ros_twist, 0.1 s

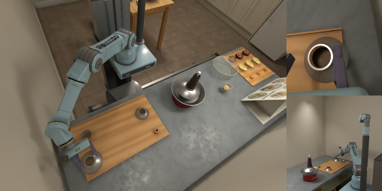R 640 -517 78, 81 7 -58, 8 -100 0, 72. Base. Camera 817 -353 831, -41 31 -86, 50 86 8

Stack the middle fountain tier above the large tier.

twist: {linear: {x: 0.002, y: 0.001, z: -0.033}, angular: {x: 0.00, y: 0.00, z: 0.00}}
gripper: {position: 0.072}
cmd_vel: {linear: {x: 0.000, y: 0.000}, angular: {z: 0.00}}
